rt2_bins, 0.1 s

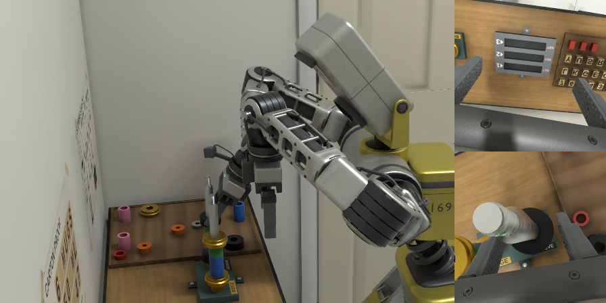R 426 -97 158, 56 -1 -83, -2 -100 0, 62. L 305 245 322, 0 0 -100, 0 100 0, 110. Base. Camera 363 1465 945, 1 -93 -37, -100 1 -5

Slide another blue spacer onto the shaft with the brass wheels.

0 125 128 130 128 131 128 112 128 128 128 128 128 128 0 128 128 128
